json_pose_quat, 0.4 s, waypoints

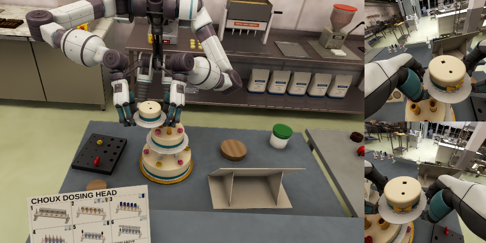R 776 2 316, 3 35 -94, 100 -6 1, 31, tips 20 33 153, 29 85 155, 6 83 154. L 755 139 316, 14 -32 -94, -93 -37 -2, 36, tips 18 -31 153, 30 -89 155, 6 -86 154. Base. Camera 1684 205 1021, -79 1 -61, -5 100 8
{"right": {"position": [0.776, 0.002, 0.316], "rotation": [0.117, -0.716, -0.675, -0.134], "gripper": 0.031, "thumb": [0.020, 0.033, 0.153], "index": [0.029, 0.085, 0.155], "middle": [0.006, 0.083, 0.154]}, "left": {"position": [0.755, 0.139, 0.316], "rotation": [0.093, 0.814, -0.554, 0.151], "gripper": 0.036, "thumb": [0.018, -0.031, 0.153], "index": [0.030, -0.089, 0.155], "middle": [0.006, -0.086, 0.154]}, "base": [0.000, 0.000, 0.000]}

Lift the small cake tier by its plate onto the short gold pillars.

{"right": {"position": [0.726, 0.067, 0.311], "rotation": [0.112, -0.745, -0.643, -0.139], "gripper": 0.029, "thumb": [0.022, 0.033, 0.154], "index": [0.030, 0.083, 0.154]}, "left": {"position": [0.718, 0.199, 0.311], "rotation": [0.099, 0.785, -0.594, 0.145], "gripper": 0.033, "thumb": [0.021, -0.033, 0.153], "index": [0.030, -0.087, 0.155]}}
